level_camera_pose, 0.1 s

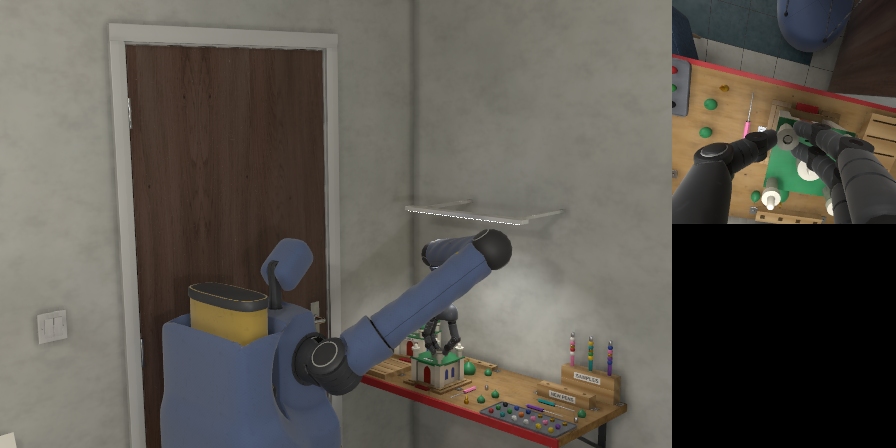R 354 896 2830, -5 100 1, -79 -5 61, 16, tips 0 -18 176, 15 21 178, -15 20 178. Base. Camera 1049, 0 16 99, 100 1 0
R588724958495600501421495561016t500500500i500500500m500500500 B500500500

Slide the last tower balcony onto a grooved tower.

R588727958495600502421495561001t500513494i500488496m500490496
